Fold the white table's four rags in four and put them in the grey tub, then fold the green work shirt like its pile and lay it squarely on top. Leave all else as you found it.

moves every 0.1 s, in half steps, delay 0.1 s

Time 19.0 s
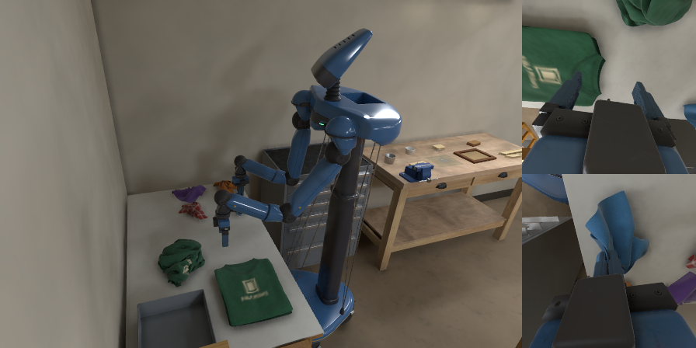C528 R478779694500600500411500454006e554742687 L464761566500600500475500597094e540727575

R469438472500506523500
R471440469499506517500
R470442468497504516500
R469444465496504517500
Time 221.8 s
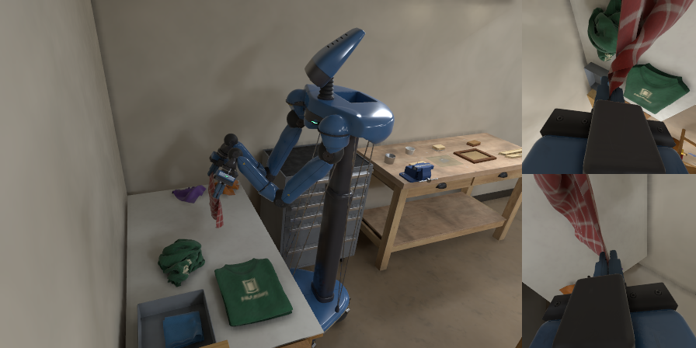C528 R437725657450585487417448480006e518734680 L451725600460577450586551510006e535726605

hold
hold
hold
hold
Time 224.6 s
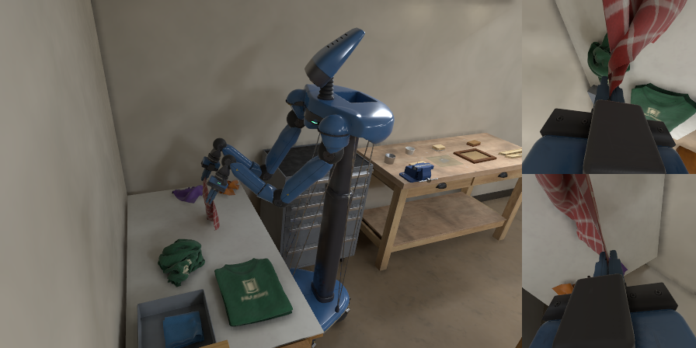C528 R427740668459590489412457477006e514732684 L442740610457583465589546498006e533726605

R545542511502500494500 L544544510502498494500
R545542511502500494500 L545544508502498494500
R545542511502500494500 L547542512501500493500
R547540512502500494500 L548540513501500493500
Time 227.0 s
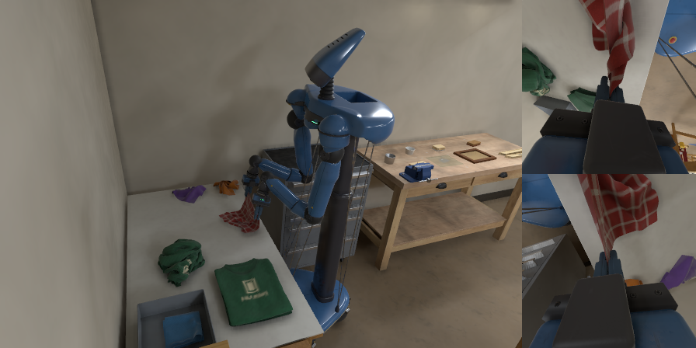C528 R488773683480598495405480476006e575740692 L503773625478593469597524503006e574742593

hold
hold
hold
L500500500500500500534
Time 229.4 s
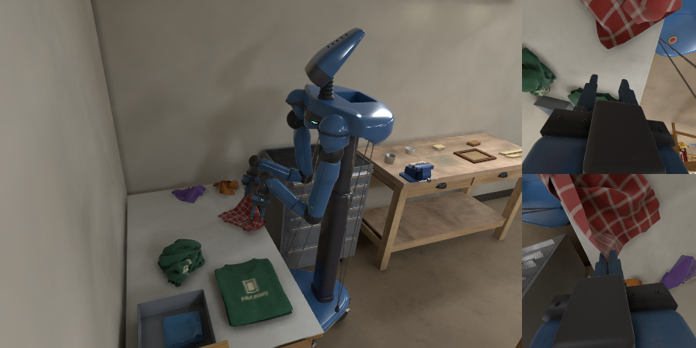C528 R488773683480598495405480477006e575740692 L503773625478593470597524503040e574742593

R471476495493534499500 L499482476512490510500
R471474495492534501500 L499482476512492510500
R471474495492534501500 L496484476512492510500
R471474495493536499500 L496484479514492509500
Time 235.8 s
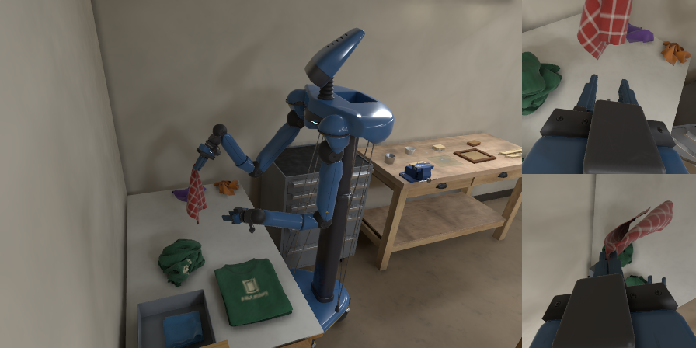C528 R423706639449581471558558557006e500721672 L464760613430541559564499577040e584742586

hold
hold
hold
hold
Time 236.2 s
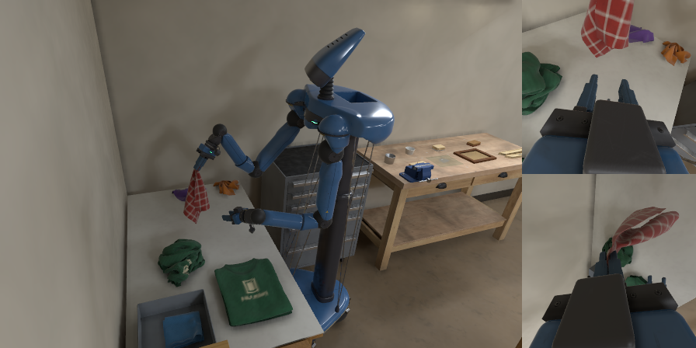C528 R423706638449581470558558557006e500721672 L464760613430541559564499577040e584742586

hold
hold
hold
hold
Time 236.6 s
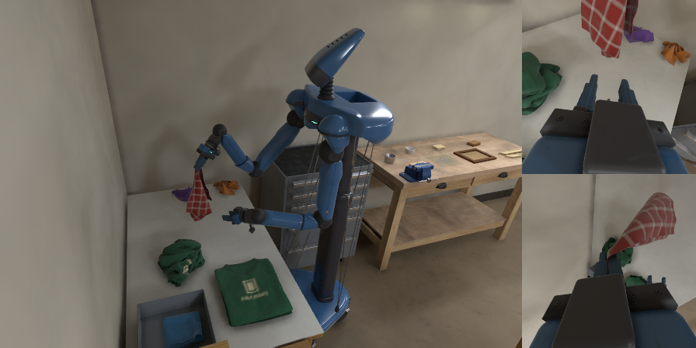C528 R423706639449581471558558557006e500721672 L464760613430541559564499577040e584742586

hold
hold
hold
hold
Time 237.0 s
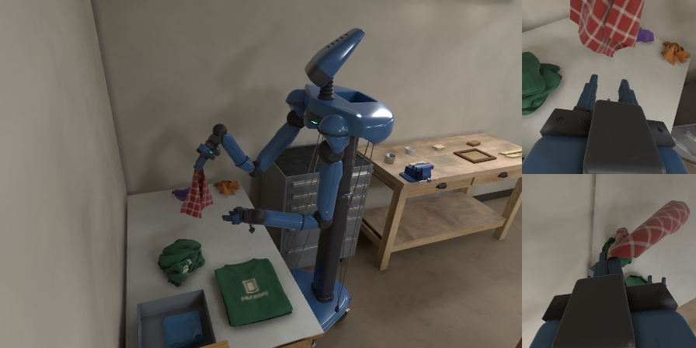C528 R423706639449581471558558557006e500721672 L464760613430541559564499577040e584742586

hold
hold
hold
hold
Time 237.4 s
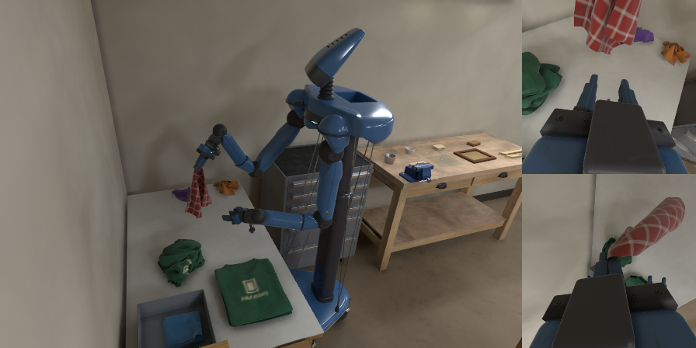C528 R423706639449581471558558557006e500721672 L464760613430541559564499577040e584742586

hold
hold
hold
hold
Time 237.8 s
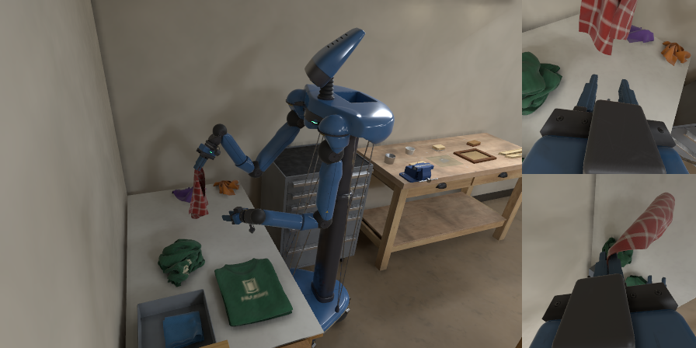C528 R423706639449581471558558557006e500721672 L464760613430541559564499577040e584742586

hold
hold
hold
hold
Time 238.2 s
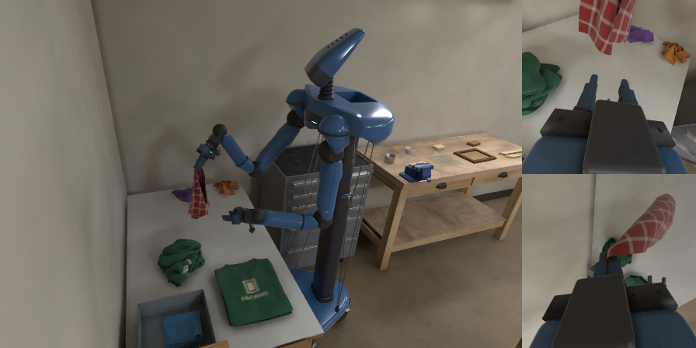C528 R423706639449581471558558557006e500721672 L464760613430541559564499577040e584742586

hold
hold
hold
hold
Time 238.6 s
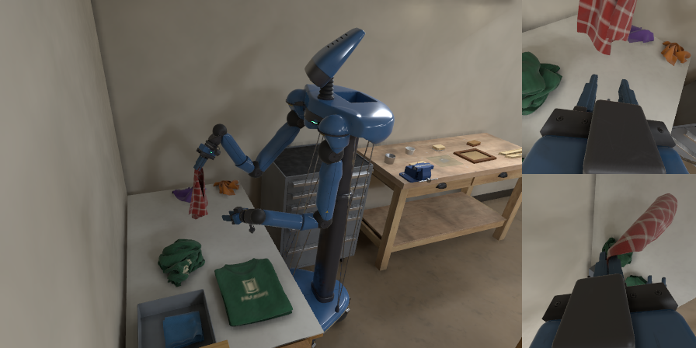C528 R423706639449581471558558557006e500721672 L464760613430541559564499577040e584742586

hold
hold
hold
hold
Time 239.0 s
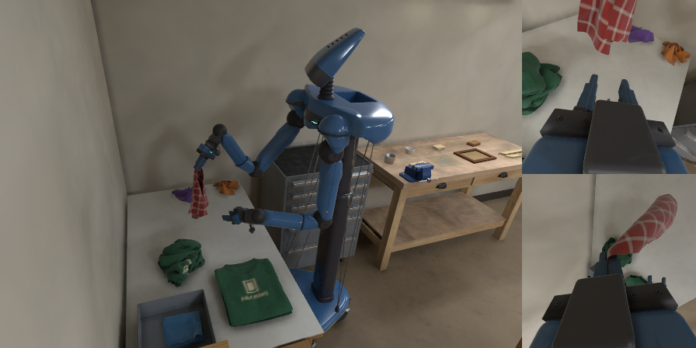C528 R423706639449581471558558557006e500721672 L464760613430541559564499577040e584742586

hold
hold
hold
hold
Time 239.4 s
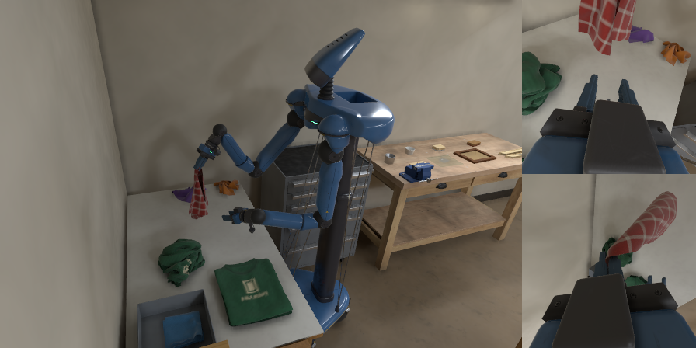C528 R423706639449581470558558557006e500721672 L464760613430541559564500577040e584742586

hold
hold
hold
hold
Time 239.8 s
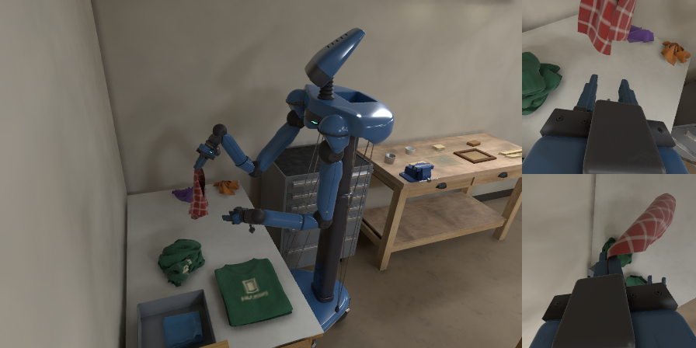C528 R423706639449581471558558557006e500721672 L464760613430541559564499577040e584742586

R503500500497508497500
R504500501493514497500
R504500501491516495500
R504498501491516495500
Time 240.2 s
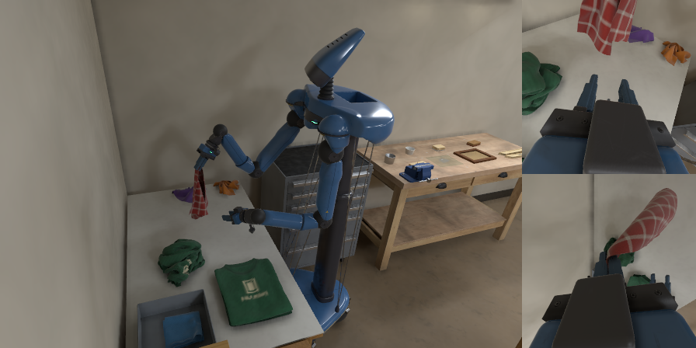C528 R423706639448581471563559550006e501721672 L464760613430541559564499577040e584742586

R504498501491516495500
R506500502491518495500
R504500501491518495500
R504498501491516495500
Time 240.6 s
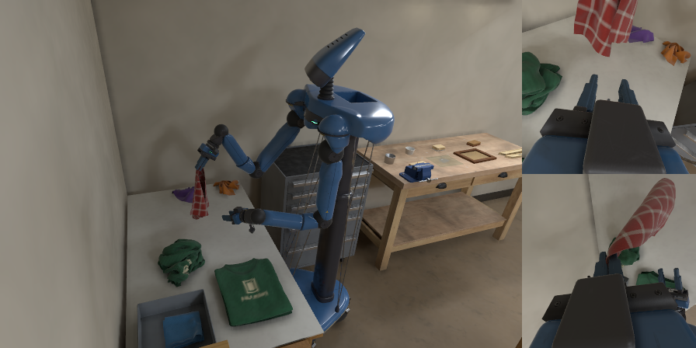C528 R424706639447580472571559537006e501722671 L464760613430541559564499577040e584742586

R504498501491516495500
R504500501491516495500
R504500501491516495500
R506500502491516495500
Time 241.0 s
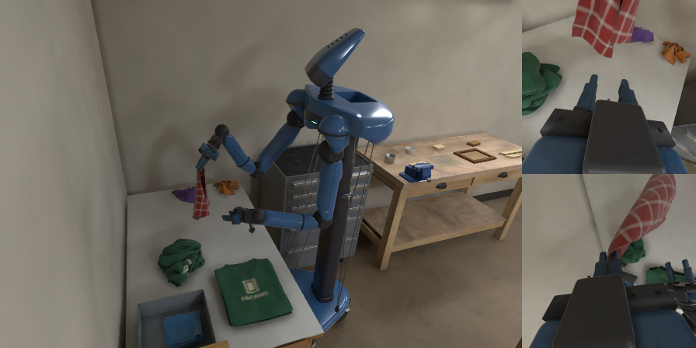C528 R425706639447581473577559524006e502722671 L464760613430541559564499577040e584742586

R506500502491518495500
R504500501491518495500
R504500501491516495500
R504500501491516495500
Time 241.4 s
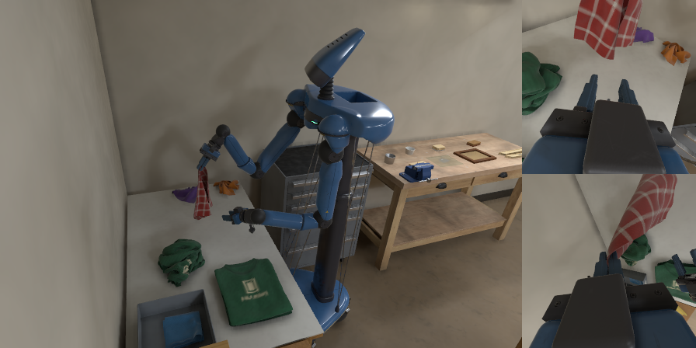C528 R426706639447581475582557509006e502723671 L464760613430541559564500577040e584742586

R504498501491516495500
R506498502490516497500
R504500501487516500500
R503500503487516503500
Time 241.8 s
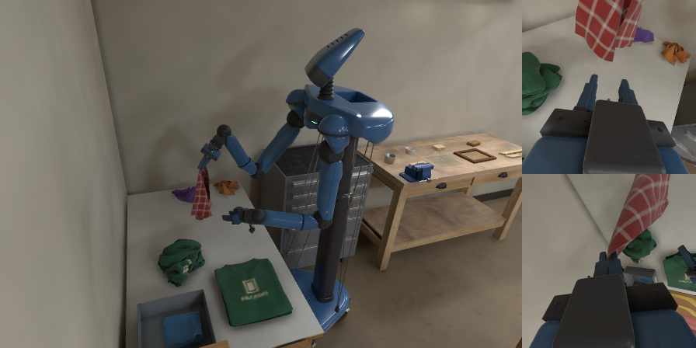C528 R427706640446580475584555495006e503723671 L464760613430541559564499577040e584742586

R503498503489516501500
R504498501490516497500
R503500500495510496500
hold
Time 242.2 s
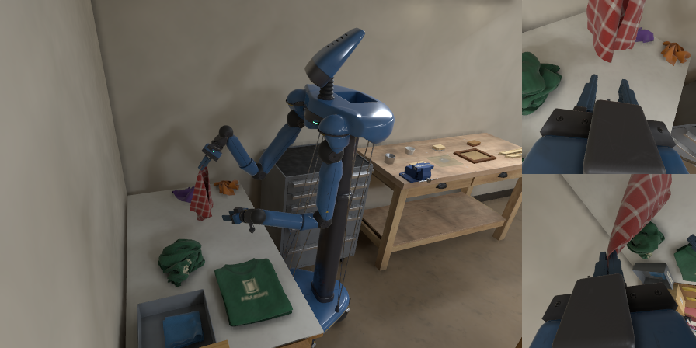C528 R428706640443578475582553480006e505725671 L464760613430541559564500577040e584742586

R500500500500500500500
hold
hold
hold
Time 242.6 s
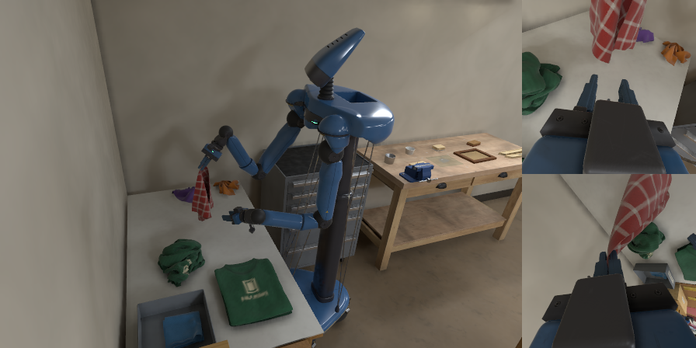C528 R428706640443579475582553480006e505725671 L464760613430541559564499577040e584742586

hold
hold
hold
hold
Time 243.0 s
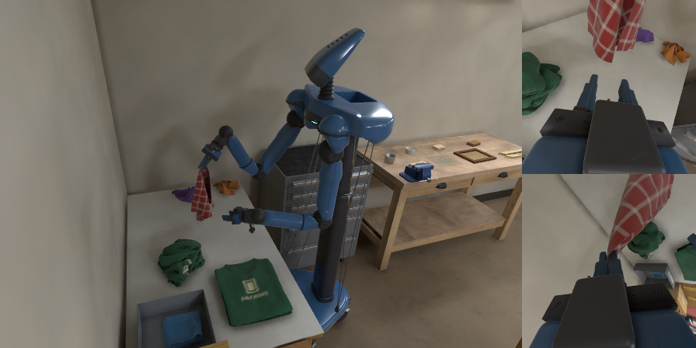C528 R428706640443579475582553480006e505725671 L464760613430541559564499577040e584742586

hold
hold
hold
hold
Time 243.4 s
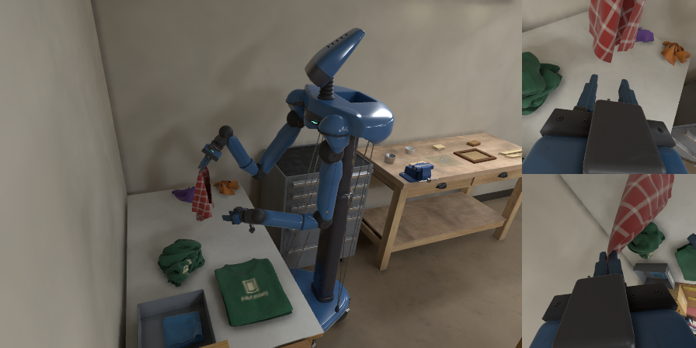C528 R428706640443579475582553480006e505725671 L464760613430541559564500577040e584742586

hold
hold
hold
hold
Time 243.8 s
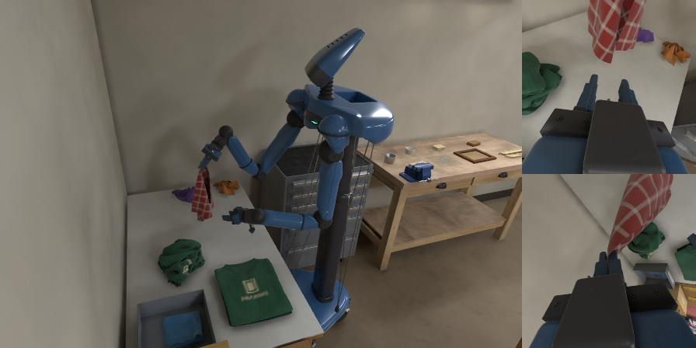C528 R428706640443579475582553480006e505725671 L464760613430541559564499577040e584742586

hold
hold
hold
hold
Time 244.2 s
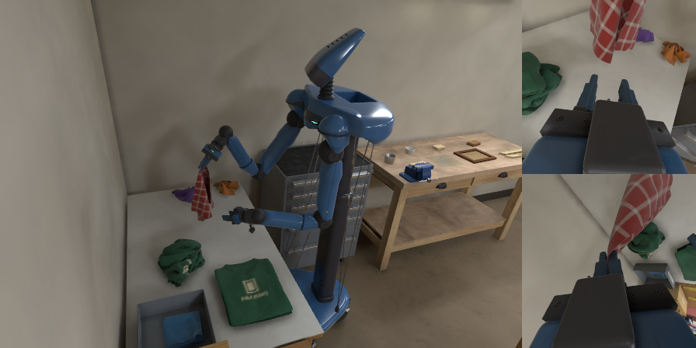C528 R428706640443579475582553480006e505725671 L464760613430541559564499577040e584742586

hold
hold
hold
hold
hold
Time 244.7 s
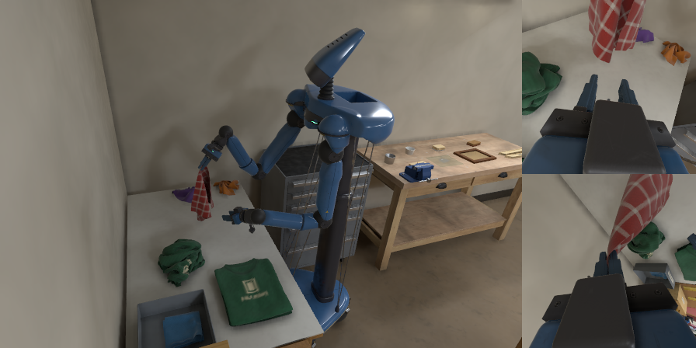C528 R428706640443579475582553480006e505725671 L464760613430541559564499577040e584742586

hold
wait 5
R502498494500490500500 L503498487500504500500
R504498488500482500500 L507496472502506501500
R506500487500478500500 L509496466502508501500
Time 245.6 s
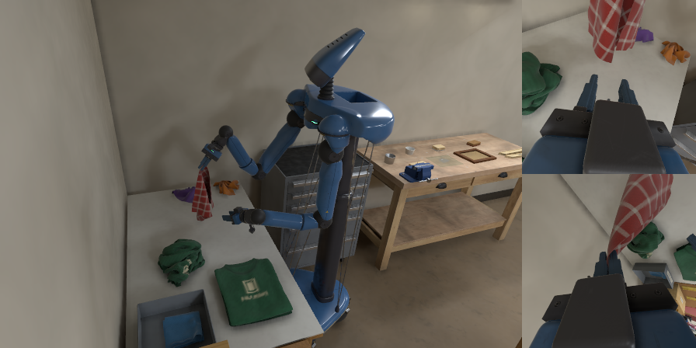C528 R428706639444579474583553483006e505725671 L464760611431541559565499576040e583742586

R506500487500478500500 L510498469500508500500
R507500488500478500500 L507496469499508502500
R507500488500478500500 L507496469500508500500
R507500488500478500500 L508498471500508500500
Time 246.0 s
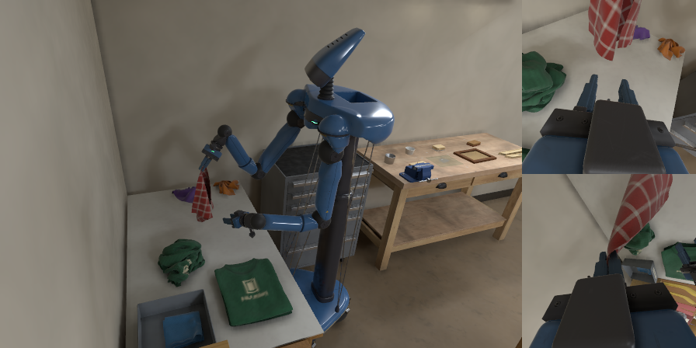C528 R429706636449579465585553497006e504724673 L466759604434540564569500572040e582742586

R507498488498478499500 L507498472500508500500
R509498486498478499500 L504496473500508500500
R509500486500476500500 L504496473500508500500
R509500486500476500500 L506498474500508500500
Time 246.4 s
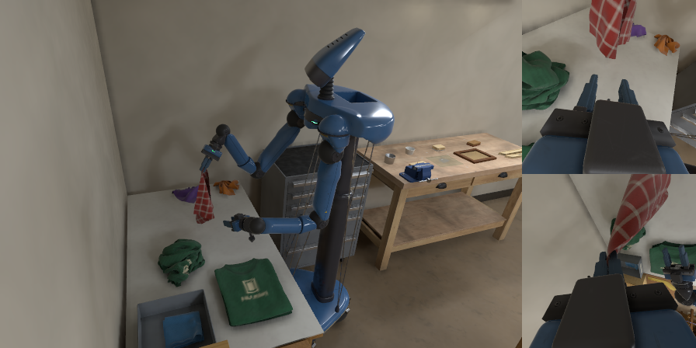C528 R431706634456579456584553511006e503724674 L467758598438540568574500567040e578742585

R509498486499478502500 L505496475500508500500
R507498488499478504500 L503496477498508499500
R507498488497478507500 L503498477500508500500
R509498486498478506500 L503496477500508500500
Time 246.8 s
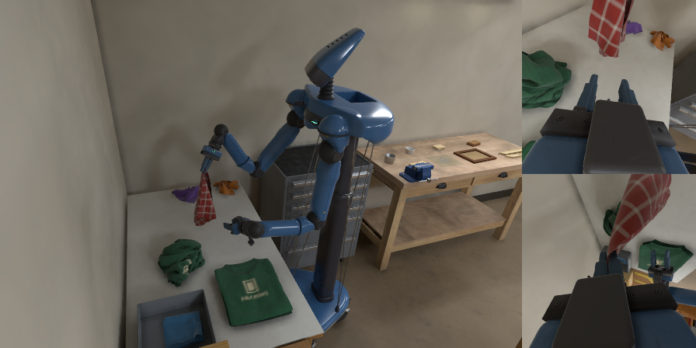C528 R433706631463578449580554525006e502723675 L468758592443541571578500563040e575742583

R509500486500478503500 L505496478500508500500
R510498485499478504500 L504496480499508502500
R510498485497478507500 L501498480500508500500
R509500486498478506500 L499498482500508500500
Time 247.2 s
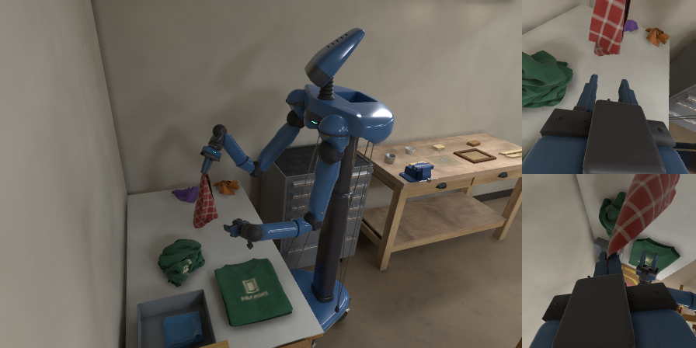C528 R434706627469576442573558538006e501723675 L469757587447540575582500558040e571741580

R510500488500478503500 L499496482500508500500
R510498488499478504500 L498496480500508500500
R511498486498478506500 L495496481500508500500
R511498486499478504500 L497498482500506500500
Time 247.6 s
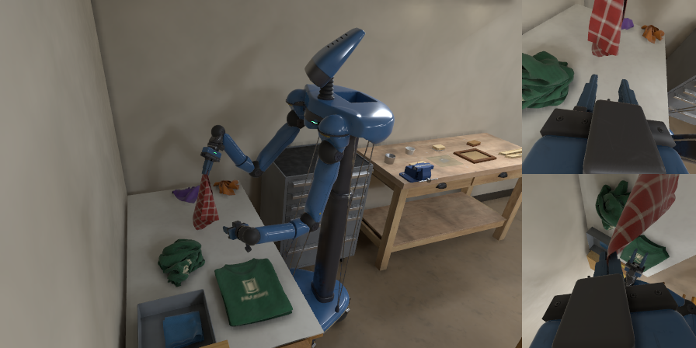C528 R436706624477574437563561548006e501723675 L469756583452540578585500553040e566740577

R513500487500478503500 L495496481500506500500
R513498487501478506500 L494496482500508500500
R511496486498478509500 L493496484500508500500
R510498485497480510500 L493498484498508499500
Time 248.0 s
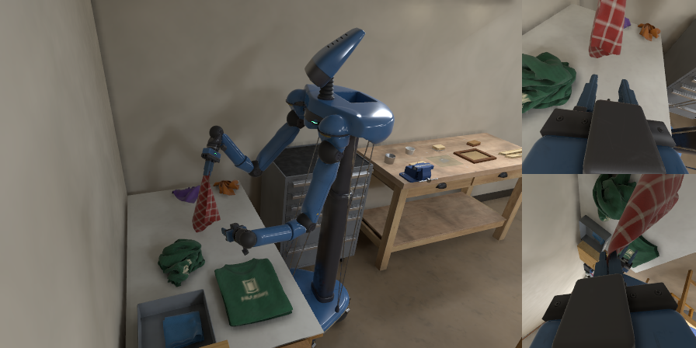C528 R439706621485573434551563558006e500722675 L467756579456540580588500548040e561739573

R511500486497480510500 L491498482498506499500
R513500487498478512500 L491496482500506500500
R513498487498478512500 L491496485500508500500
R511498486498478512500 L489496486500508500500
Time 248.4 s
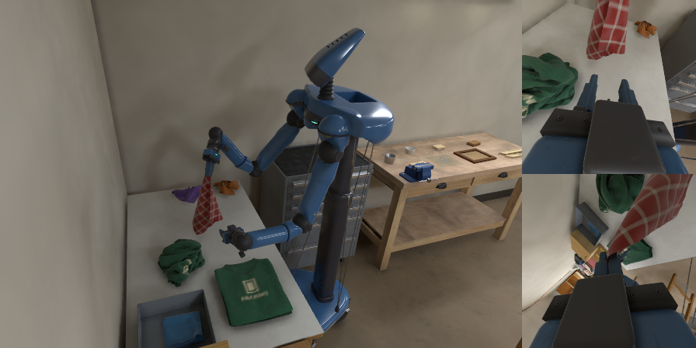C528 R441706618490571430536568564006e500722674 L466756575461540583590500543040e556737569

R513498484498478512500 L489498486500508500500
R514498486498478512500 L489498486500508500500
R513498487500480510500 L487496487500506500500
R508500493499488507500
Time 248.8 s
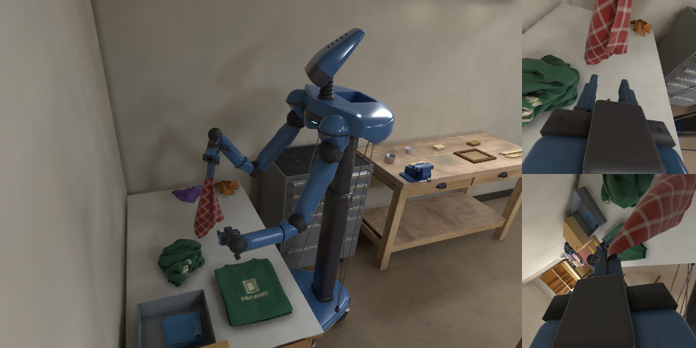C528 R444705615496570428518571568006e500722673 L463755572466540585593500537040e550734565

L498498499
hold
hold
R500498500
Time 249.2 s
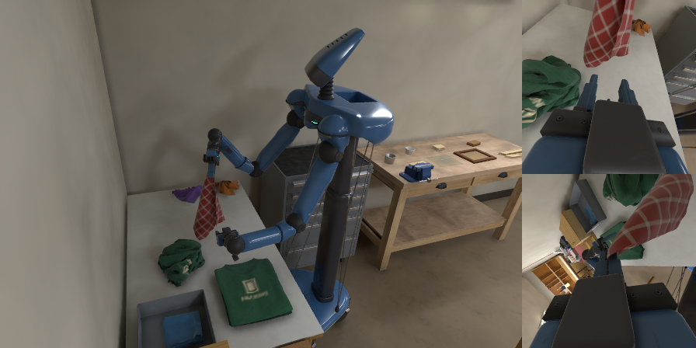C528 R445706614498569428512572568006e500722673 L462755571467540585593500536040e548733564

hold
hold
hold
hold
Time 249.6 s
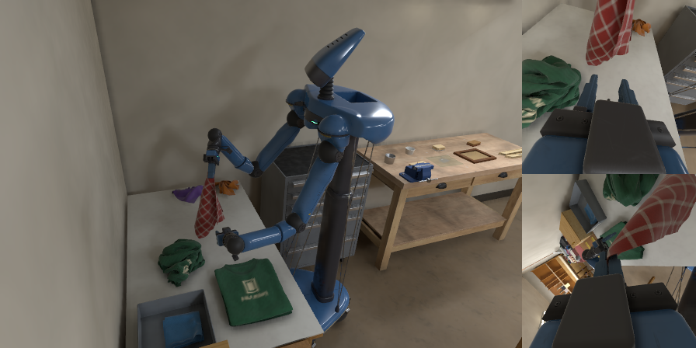C528 R445705614497569428513572568006e500722673 L462755571467540585593500536040e549733564

hold
hold
hold
hold
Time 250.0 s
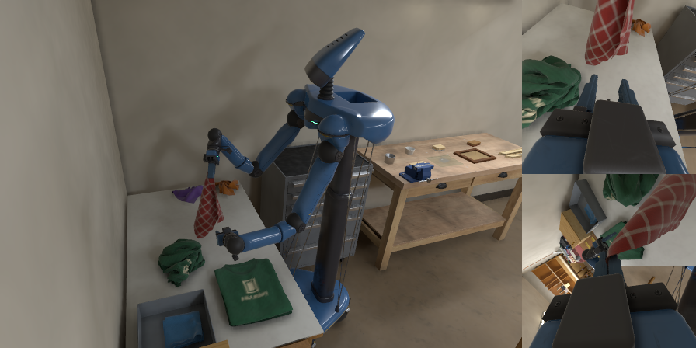C528 R445705614497569428513572568006e500722673 L462755571467540585593500536040e549733564

hold
hold
hold
hold
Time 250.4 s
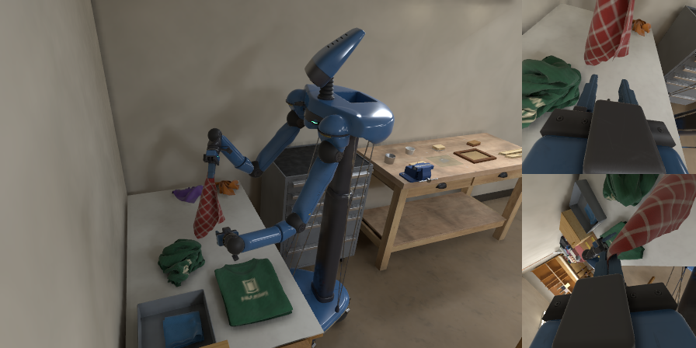C528 R445705614497569428513572568006e500722673 L462755571467540585593500536040e549733564

hold
hold
hold
hold
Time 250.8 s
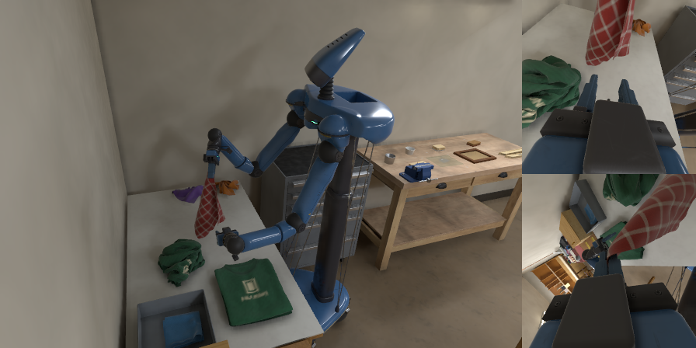C528 R445705614497569428513572568006e500722673 L462755571467540585593500536040e549733564

hold
hold
L496506512503508503500
L490512525506514502500
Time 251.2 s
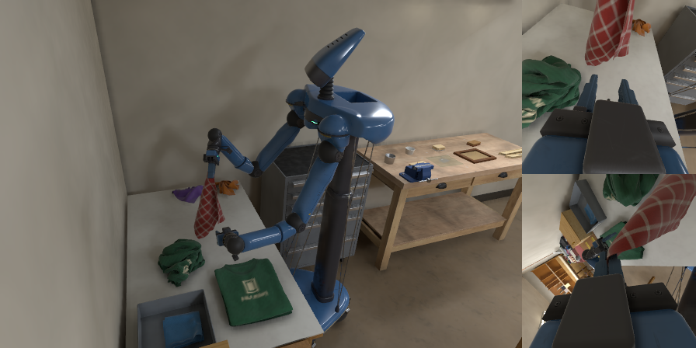C528 R445705614497569428513572568006e500722673 L462755571467540585593500536040e549733564

L488512531509516502500
L489512530509516502500
L490510528509516502500
L490510528509516502500
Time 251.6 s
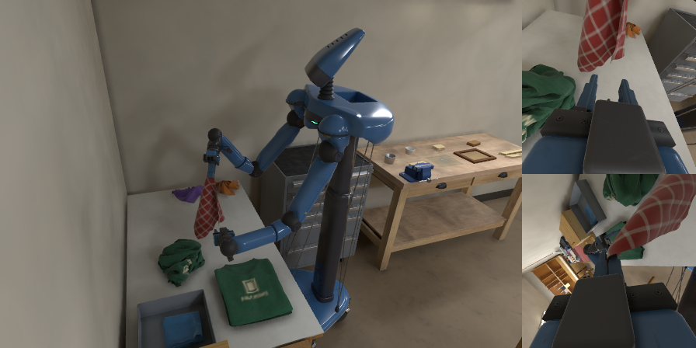C528 R445705614497569428513572568006e500722673 L459757577477534591597500525040e542730563

L490510528507516503500
L490510525507514503500
L492506517504508501500
L498502506
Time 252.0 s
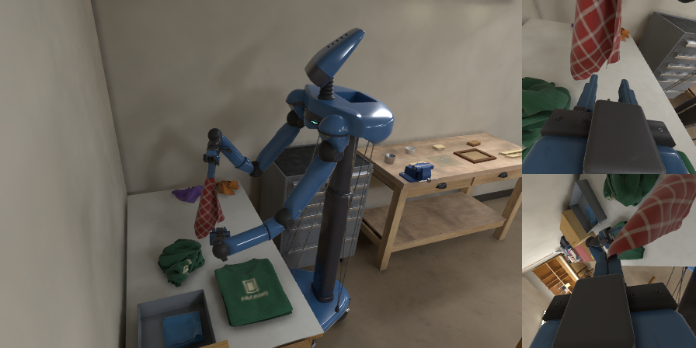C528 R445705614497569428513572568006e500722673 L457760583487528595599500513040e534725562

hold
L501500498500500500500
hold
hold
